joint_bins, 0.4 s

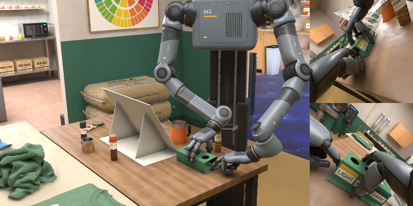R joints 16 15 -86 73 -29 -91 128, 389 -51 832, 24 -18 -95, 79 -54 30, 88, tips 16 -8 123, 28 97 124, 6 95 125, -13 41 65. L joints 19 24 -43 62 100 -51 -98, 435 70 791, 1 -31 -95, -4 95 -31, 0, tips 35 -77 95, 30 -110 121, 6 -40 65, -13 -37 59. Torso joints 875. Base. Camera 1749 239 1459, -91 -32 -26, -32 95 -3

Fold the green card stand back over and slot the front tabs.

128 130 131 134 131 129 124 93 128 154 128 127 115 128 128 116 127 128 128 125 128 128 128 129 128 128 128 0 128 128 128 128 128 128 128 128 128 128 128 128 128 128 128 128
